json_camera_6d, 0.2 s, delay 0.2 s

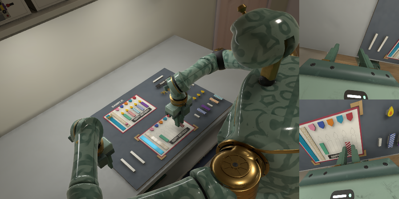R 125 96 1142, 9 74 67, 72 -51 46, 14. L -162 244 918, 8 73 67, 72 -51 47, 60. Base. Camera 893, -8 -73 -67
{"right": {"position": [0.125, 0.096, 1.142], "rotation": [-0.684, -0.443, 0.579, 0.724, -0.513, 0.462], "gripper": 0.014}, "left": {"position": [-0.162, 0.244, 0.918], "rotation": [-0.689, -0.446, 0.571, 0.719, -0.513, 0.468], "gripper": 0.060}, "base": [0.000, 0.000, 0.000]}

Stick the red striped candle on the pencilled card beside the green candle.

{"right": {"position": [0.083, 0.125, 1.125], "rotation": [-0.691, -0.445, 0.569, 0.718, -0.512, 0.472], "gripper": 0.013}, "left": {"position": [-0.162, 0.244, 0.918], "rotation": [-0.689, -0.445, 0.571, 0.719, -0.514, 0.468], "gripper": 0.060}, "base": [0.000, 0.000, 0.000]}
